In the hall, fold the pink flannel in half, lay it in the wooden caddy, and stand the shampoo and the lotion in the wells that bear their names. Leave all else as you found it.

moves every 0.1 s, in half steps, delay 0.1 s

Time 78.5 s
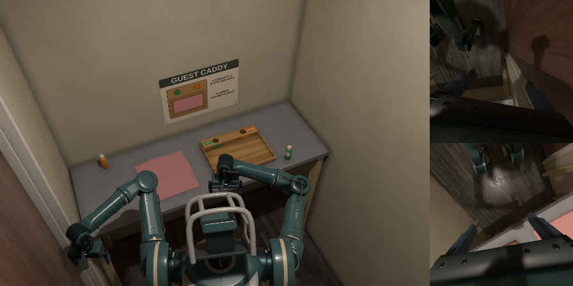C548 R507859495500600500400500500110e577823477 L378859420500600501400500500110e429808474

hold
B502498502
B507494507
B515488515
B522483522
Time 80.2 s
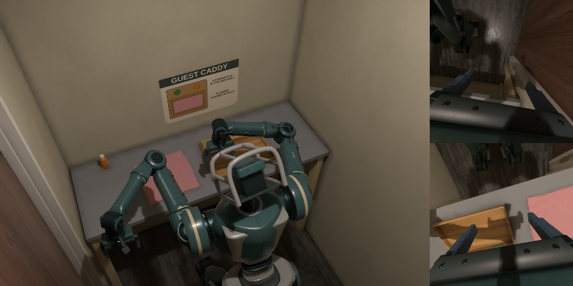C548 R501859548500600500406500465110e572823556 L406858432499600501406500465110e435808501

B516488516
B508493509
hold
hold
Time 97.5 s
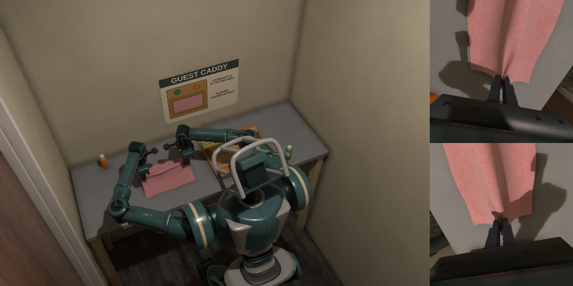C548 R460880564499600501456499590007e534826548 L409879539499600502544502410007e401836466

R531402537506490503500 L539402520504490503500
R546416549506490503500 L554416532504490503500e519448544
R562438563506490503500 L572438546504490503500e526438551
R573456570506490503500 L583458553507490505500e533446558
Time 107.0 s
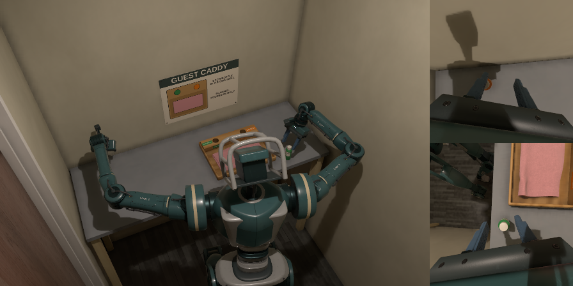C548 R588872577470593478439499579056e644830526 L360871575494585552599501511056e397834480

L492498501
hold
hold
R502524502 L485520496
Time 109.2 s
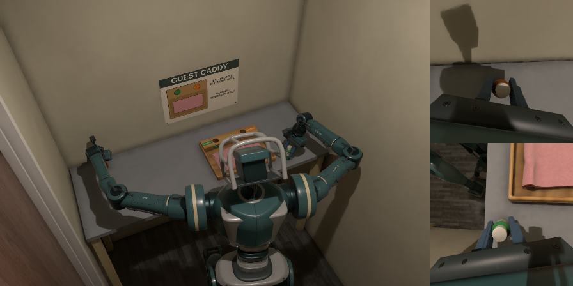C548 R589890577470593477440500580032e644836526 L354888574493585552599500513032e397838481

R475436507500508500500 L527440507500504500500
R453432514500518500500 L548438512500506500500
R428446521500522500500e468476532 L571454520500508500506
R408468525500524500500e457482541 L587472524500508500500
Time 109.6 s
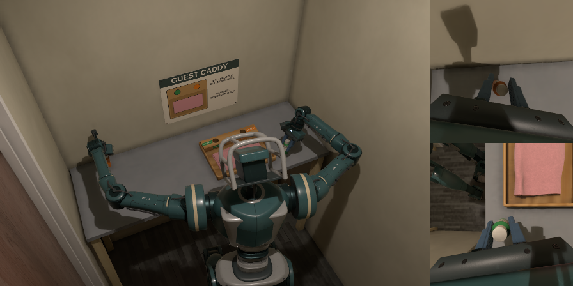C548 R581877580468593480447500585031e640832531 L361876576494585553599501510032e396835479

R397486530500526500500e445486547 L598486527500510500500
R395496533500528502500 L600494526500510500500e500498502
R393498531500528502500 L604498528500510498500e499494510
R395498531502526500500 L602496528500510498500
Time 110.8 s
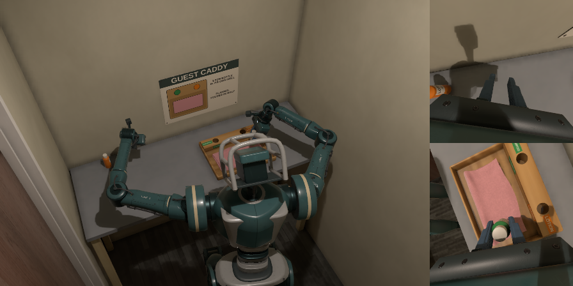C548 R543874591463593491478500598031e618829545 L398872585500585553600501499028e397835482

R477500507500506500500 L473498493500492500528
R449500514500512500500 L446498486500486500500
R422500521500518500500 L421500479500480498500
R409500527502522500500 L411500476500474498500
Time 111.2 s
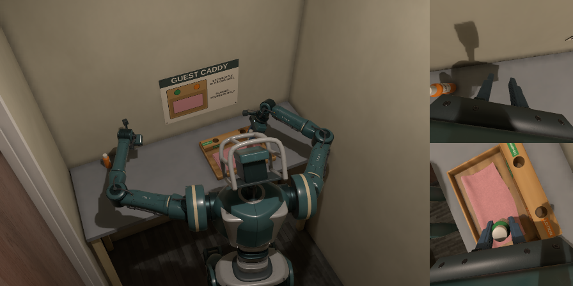C548 R536874593463593493484501599031e611828549 L390872584497585553600501505042e397835480

R401500530502524500500 L402498473500472500500
R399500530502524500500 L398500472500472500500
R407500527502524500500 L404498475500474500500
R416500524502522502500 L417498478500476500500
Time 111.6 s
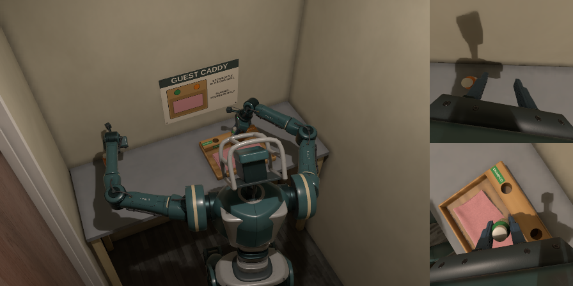C548 R515874599463593500501501600031e591827552 L369872578487585551597499525056e396835478

R432500522500518502500 L436498484500480502500
R452500516500512500500 L452498488500486502500
R475498509502506500500 L475498493
R492498503 L492498497500498500500
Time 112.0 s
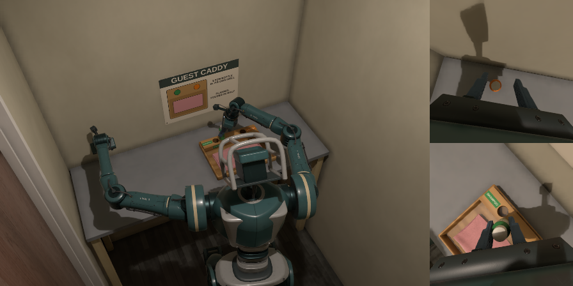C548 R502875603463593504512501599031e579827552 L357872574481585549593500537056e396835479

L500500500
hold
hold
hold
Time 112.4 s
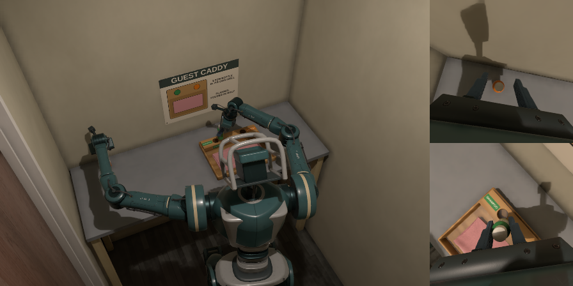C548 R502874603463593505513500599031e579827552 L356872574480585549593500538056e396835479

R488504503 L502522500
R474510505 L502546500
R468516506 L500562500
R474518505 L500560500e500506496
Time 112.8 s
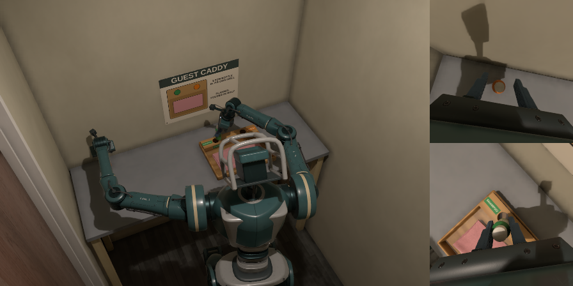C548 R498876604463593505513500599031e574828551 L356880574480585549593500538056e396837478

R486520504 L502552498500500502500
R494518501 L500536500
R498518500 L500522500
R500520500 L500508500
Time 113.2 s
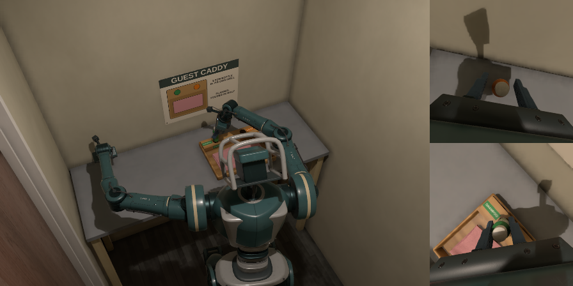C548 R496880604463593505513500599031e571830551 L356888574480585549593500538056e396838478

R500524500
R500526500
R500524500
R500522500
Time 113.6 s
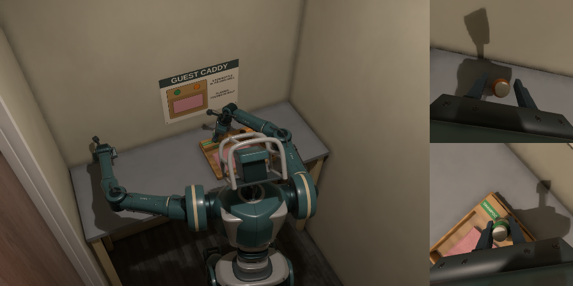C548 R496886604463593505513500599031e571833551 L357888574480585549593500538056e396838478

R500518500
R500512500
hold
hold
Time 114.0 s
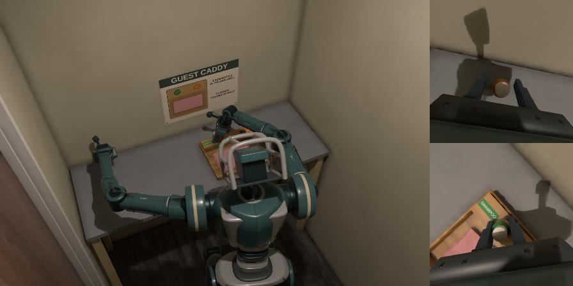C548 R496888604463593505513500599031e571835551 L357888574480585549593500538056e396838478

hold
R500500500500500500525 L500500500500500500471
hold
hold
hold
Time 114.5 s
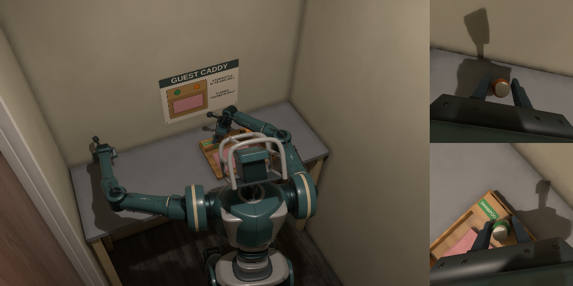C548 R496888604463593505513500599052e571835551 L356888574480585549593500538035e396838478

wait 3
L500500500500500500493
R500496500 L500488500500500500504
R500494500 L500464500
R502482500 L500436500
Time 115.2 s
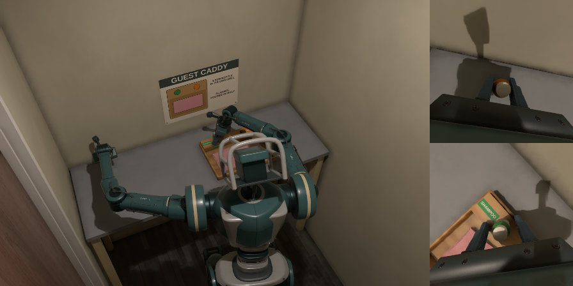C548 R496888604463593505513500599056e571834551 L356887574480585549593500538031e396837478

R506464499 L502412500500504500500
R518448496 L517404504500508500500
R537438494 L537404510500508500500
R561440489e571464506 L564422515500508500500
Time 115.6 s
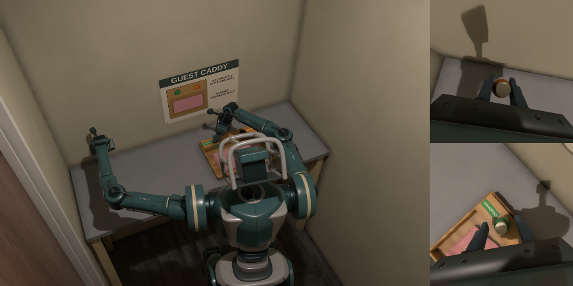C548 R498879604463593505513500599056e577829552 L359869575482585550594500534031e396833478

R581454486e591468501 L587448520500508500500
R595466483498500500500 L604474524500508500500
R599476482 L610490525500508500500e503494508
R598482480 L610498525500508498500e504492514
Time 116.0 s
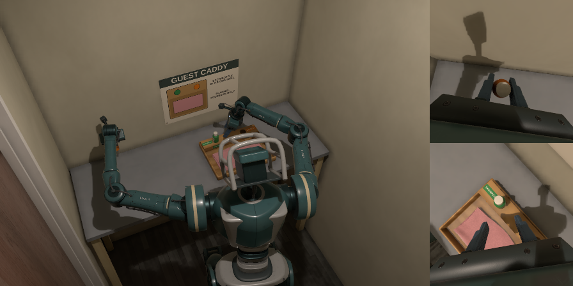C548 R516870601463593505513500599056e597824551 L378859579484585551596501529031e397832480

R602484480 L612500525500510498500
R601484482 L610502525500510500500
R601482482500502500500 L612500525500508500500
R601482482 L612500525500508498500
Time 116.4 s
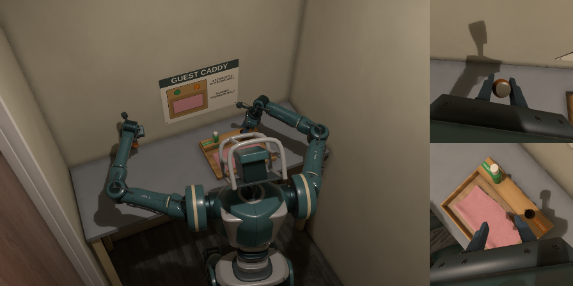C548 R537866597463593505513500599056e617823545 L401859585487585552597501523031e398831485

R601482482 L610500525500508498500
R601484482 L608500525500508500500
R601484482 L612500525500508500500e522492550
R595484483 L610498523500510500500e526490553
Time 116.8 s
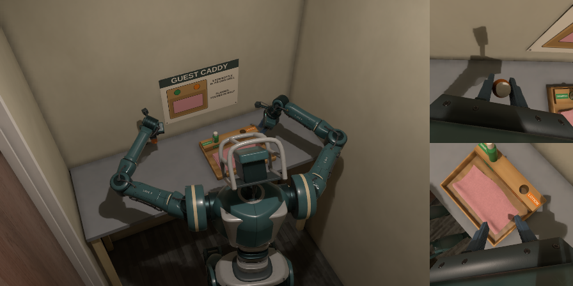C548 R559863593463593506514500599056e633824536 L425859590491585552598500517031e402831496

R587484484 L610498525500510500500e533488558
R571488486 L610500525500508498500
R557490489 L612500525502508498500
R536494494 L610498523502508500500
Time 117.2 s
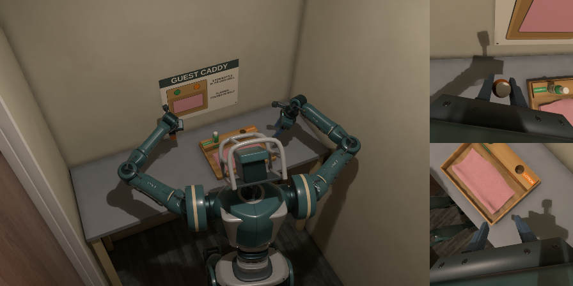C548 R576859589462593506514500599056e642824528 L449859595494585552599500511031e410829509

R516498498 L610500523500508500500
L610500525500508500500
L610500525500510500500
L610498525502510500500
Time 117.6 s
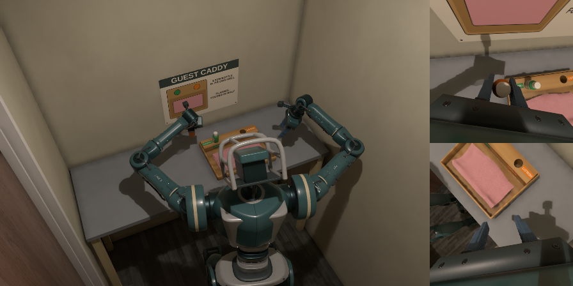C548 R579859589463593505514500599056e643825527 L472859601497585553600500505031e423828522

L610498525502508500500
L612498525500508500500e580488549
L610498523500508500500e584484542
Re500498500 L610498523502508498500
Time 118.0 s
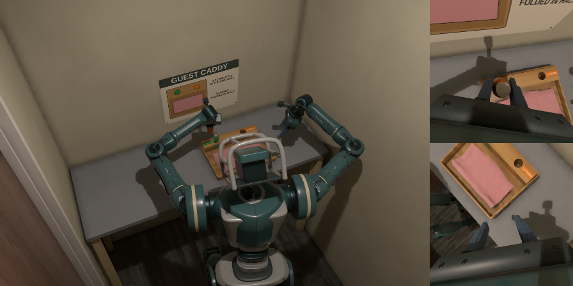C548 R579859589463593505514500599056e643824527 L496858606500585553600500499031e440826533

L612500525502510498500
L612502525500510500500
L610508523500508500500
L593524521502508500500
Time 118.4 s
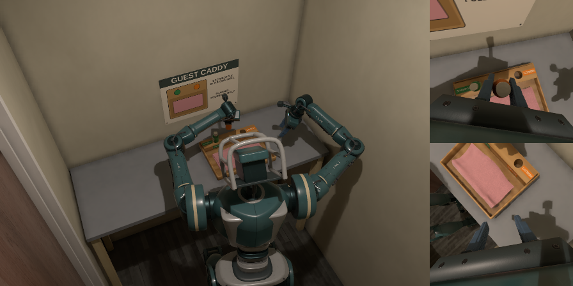C548 R579859589463593505514500599056e643824527 L519859612504585552600500492031e461825539

L570550516502508500500
L546564511502506500500
L525558505500504500500
L510538501500504500500
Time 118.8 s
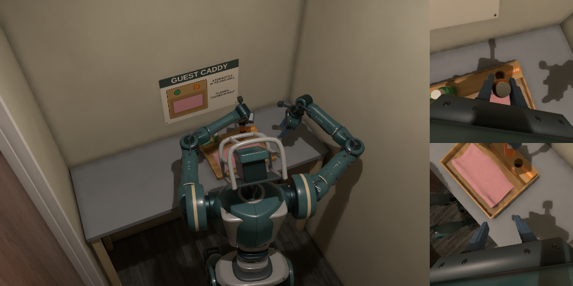C548 R579859589463593505514500599056e643824527 L533869615506585553599500488031e471830540

L504518500
hold
hold
hold
L498504514
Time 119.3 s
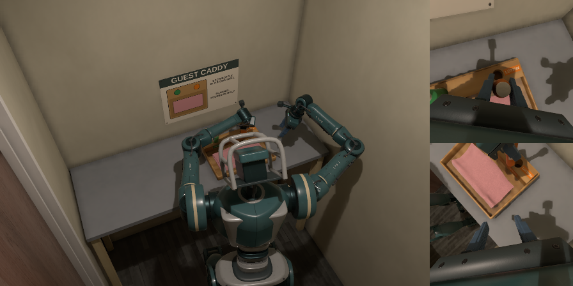C548 R579859589463593505514500599056e643824527 L534873615507585553599500486031e471831540

L496508531
L496514537
L498518532
L500518520
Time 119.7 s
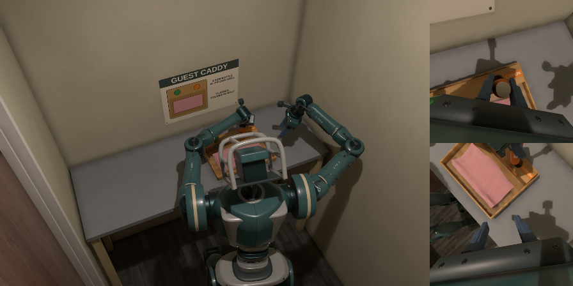C548 R579859589463593505514500599056e643824527 L533875621507585553599500486031e476833540

L499518510
L498518502
L500520500
L500522500
